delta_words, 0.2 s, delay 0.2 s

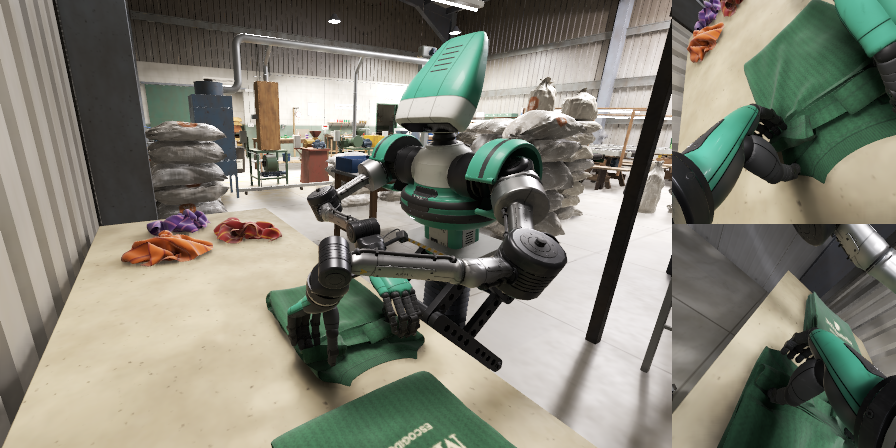R 143 412 621, 7 99 -15, 47 -17 -87, 58, tips 14 10 125, 21 83 125, 4 83 125, -13 84 122, -28 86 109. L -20 410 530, 8 99 -15, 48 -17 -86, 59, tips 15 -10 124, 21 -84 125, 4 -84 126, -12 -84 122, -27 -86 110. Base. Camera 1268, 0 29 96, 100 -1 0

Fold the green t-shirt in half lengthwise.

R right 12 down 1 near 30 close 1t500501499i500500500m500501500l500500501 L right 20 down 1 near 26 tipaway 0 close 1t500500500i500500500m500501500r499500500l500500500 B500500500
